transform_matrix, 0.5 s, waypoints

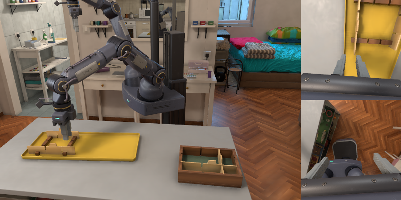R 420 -148 464, 0 0 -100, 0 -100 0, 110. L 561 492 109, 0 0 -100, -43 -90 0, 24. Base. Camera 551 1450 634, -32 -86 -38, -93 36 -2
right matrix: 1.000 0.000 -0.002 0.420 0.000 -1.000 -0.001 -0.148 -0.002 0.001 -1.000 0.464; gripper: 0.110
left matrix: 0.903 -0.429 -0.004 0.561 -0.429 -0.903 0.002 0.492 -0.004 0.000 -1.000 0.109; gripper: 0.024
base: 0.000 0.000 0.000

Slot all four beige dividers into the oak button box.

right matrix: 1.000 0.000 -0.001 0.420 0.000 -1.000 0.000 -0.149 -0.001 0.000 -1.000 0.464
left matrix: 0.911 -0.413 -0.002 0.626 -0.413 -0.911 0.005 0.449 -0.004 -0.004 -1.000 0.093
